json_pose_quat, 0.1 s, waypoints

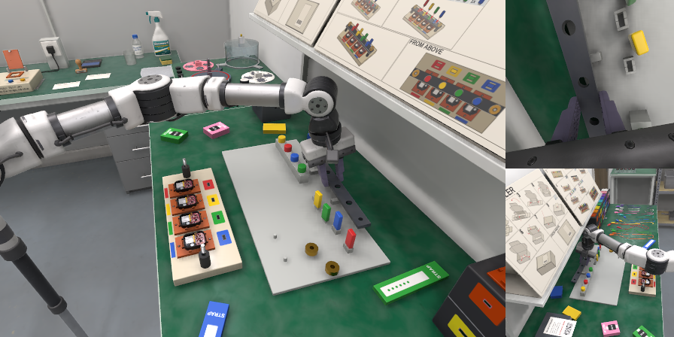R 955 -62 39, 25 -4 -97, -96 10 -25, 28. Base. Camera 601 -566 506, 23 77 -59, 95 -30 -2
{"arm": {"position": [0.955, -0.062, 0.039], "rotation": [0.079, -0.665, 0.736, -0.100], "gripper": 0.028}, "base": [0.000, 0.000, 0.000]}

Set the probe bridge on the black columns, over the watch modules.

{"arm": {"position": [0.951, -0.060, 0.045], "rotation": [0.094, -0.664, 0.729, -0.136], "gripper": 0.021}, "base": [-0.001, 0.000, 0.000]}
